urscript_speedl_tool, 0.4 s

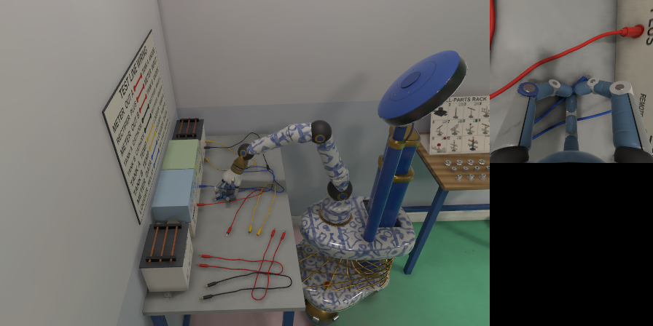R -140 1127 1154, -46 86 -23, -77 -26 59, 8, tips 0 -8 133, 13 7 133, -12 7 133. Base. Camera 1134, -2 63 78, 100 3 0

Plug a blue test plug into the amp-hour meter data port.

speedl(in_tool([-0.001, 0.000, 0.001, 0.00, 0.00, 0.00]), a=5)
rq_move(255)
set_thumb([0.000, 0.003, -0.004])
set_index([-0.014, -0.008, -0.009])
set_middle([0.015, -0.008, -0.008])
set_base([0.000, 0.000, 0.000])
